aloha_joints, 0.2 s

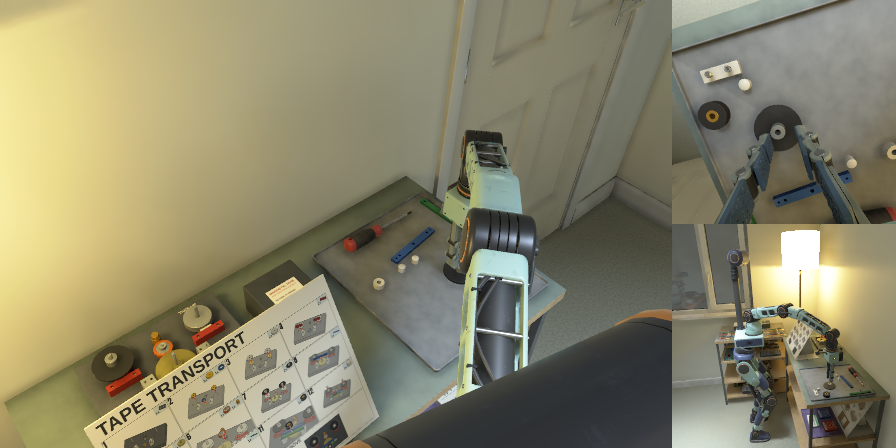R joints 51 70 3 42 -3 69 -47, 476 -526 66, 0 0 -100, 2 100 0, 33. Torso joints 373. Base. Camera -61 278 1056, 55 -46 -70, -65 -76 0
[0.888, 1.217, 0.059, 0.725, -0.058, 1.196, -0.822, 0.24, 0.373, 0.000, 0.000, 0.000]

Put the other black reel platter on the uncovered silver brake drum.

[0.895, 1.237, 0.056, 0.699, -0.060, 1.197, -0.831, 0.24, 0.373, 0.000, 0.000, 0.000]
